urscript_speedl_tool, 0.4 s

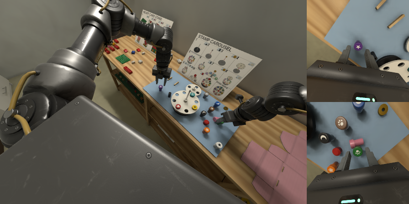R 393 535 234, -1 98 19, 100 0 8, 44. L 51 511 501, 0 100 0, 95 0 -30, 43. Camera 597, 0 83 56, 100 0 0

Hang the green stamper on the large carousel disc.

speedl(in_tool([-0.002, -0.001, 0.009, 0.00, 0.00, 0.00]), a=5) # right
rq_move(153) # right
speedl(in_tool([0.000, 0.000, 0.000, 0.00, 0.00, 0.00]), a=5) # left
rq_move(155) # left
